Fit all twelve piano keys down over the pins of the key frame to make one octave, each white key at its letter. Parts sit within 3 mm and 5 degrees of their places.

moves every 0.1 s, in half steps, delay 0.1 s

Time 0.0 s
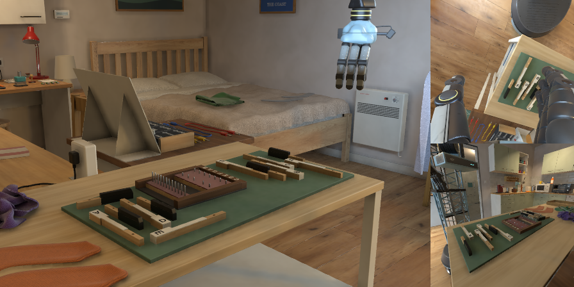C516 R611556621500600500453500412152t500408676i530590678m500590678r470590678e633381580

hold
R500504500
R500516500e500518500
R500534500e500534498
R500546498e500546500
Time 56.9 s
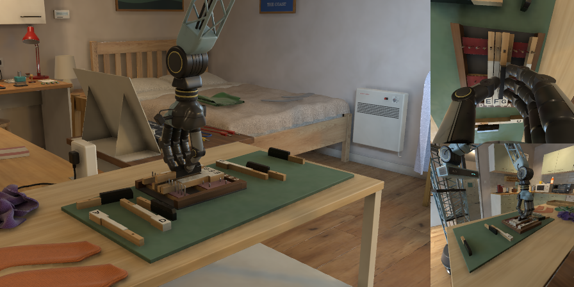C516 R481606564496600507433492574007t500484676i530515678m500514678r470513678e538445513

R500510500
R500510500
R500508500
R500508500
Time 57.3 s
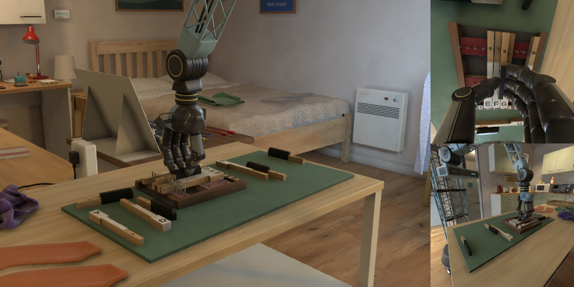C516 R481608564496600507433492574007t500484676i530515678m500514678r470513678e538447513

R502508500t500505498i500497499m500496499r500497499
Rt500501500i500499500m500499500r500499500
Rt500499500i500501500m500501500r500501500
hold
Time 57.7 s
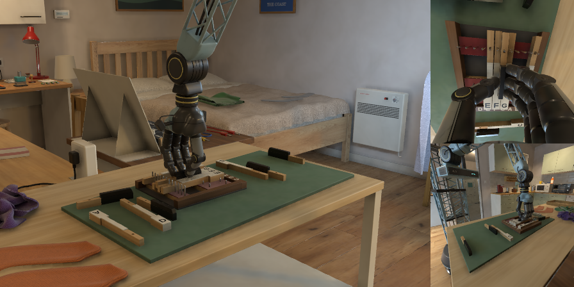C516 R481609564496600507433492574008t500483676i530515678m500514678r470513679e537448513

Rt500499500i500501500m500501500r500501500
R500500500i500502500m500501500r500501500
Rt500497500i500503500m500503500r500503500
hold
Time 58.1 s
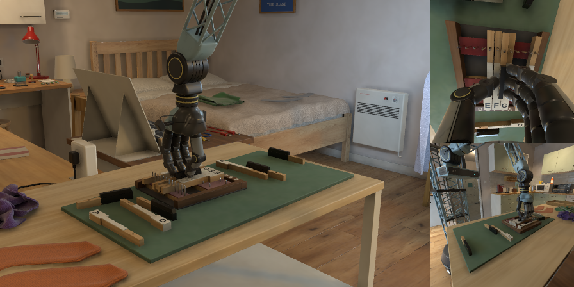C516 R481609564496600507433492574012t500482676i530518678m500516678r470515678e537448513

Ri500501500r500504500
hold
Rm500501500
hold
hold
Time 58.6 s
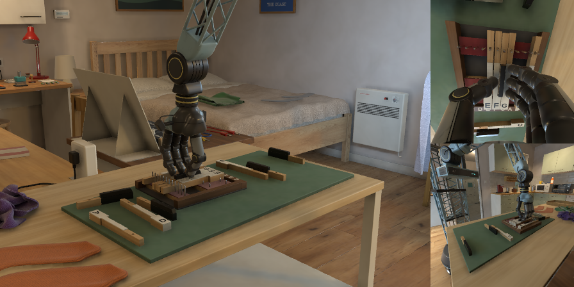C516 R481610564496600507433492574016t500479676i530519678m500519678r470519679e537448513

R500494500t500499500i500501500m500501500
R500488500
R498482496500498500500
R496480488500492500500
R484480464500476500500
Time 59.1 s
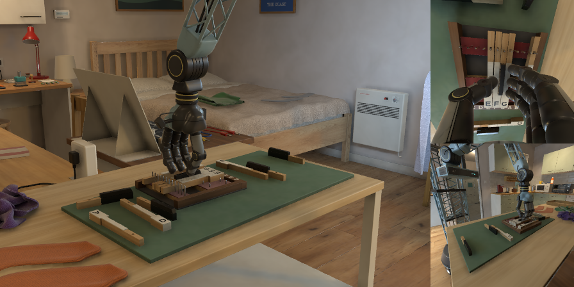C516 R481607563496600507432492573018t500479676i530520678m500519678r470519679e538445513

R470484436500458500500
R458492404498440500500
R448498386498428500500e494498466
R444500376500420500500
